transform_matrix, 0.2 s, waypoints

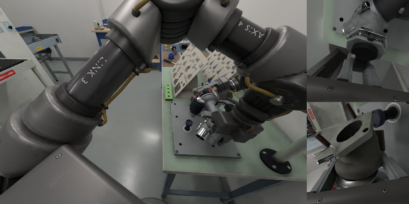R 634 33 143, -41 74 -53, 19 -50 -85, 82. L 401 -53 150, -10 16 -98, 43 -88 -19, 18. Base. Camera 129 41 506, 65 36 -67, 49 -87 0
right matrix: 0.892 0.191 -0.409 0.634 0.448 -0.496 0.744 0.033 -0.061 -0.847 -0.528 0.143; gripper: 0.082
left matrix: 0.898 0.428 -0.103 0.401 0.440 -0.883 0.165 -0.053 -0.021 -0.193 -0.981 0.150; gripper: 0.018
base: 0.000 0.000 0.000

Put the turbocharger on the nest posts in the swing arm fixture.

right matrix: 0.891 0.200 -0.407 0.631 0.451 -0.483 0.751 0.031 -0.046 -0.853 -0.520 0.154; gripper: 0.073
left matrix: 0.893 0.439 -0.097 0.397 0.449 -0.877 0.169 -0.053 -0.010 -0.194 -0.981 0.156; gripper: 0.000
